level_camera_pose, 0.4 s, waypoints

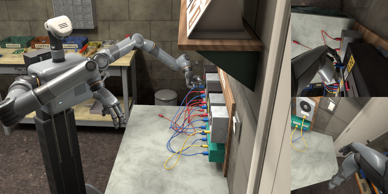R -159 659 1124, 0 100 0, 73 0 -68, 96, tips 17 -13 122, 29 106 123, 6 107 125, -18 107 121. L 328 800 1720, 56 7 -83, 20 -98 6, 0, tips 12 -36 106, 25 -58 110, 6 -45 63, -14 -43 56. Base. Camera 1002, -1 45 89, 100 3 0
R460665531500600500573500432096t500500500i500500500m500500500r500500500 L582700680556507417520402506000t500500500i500500500m500500500r500500500 B500500500

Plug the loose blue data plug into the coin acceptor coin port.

R461665531500600500573500432096 L582700680556506417519402506000t505498499i500503496m500500506r500503506 B500500499
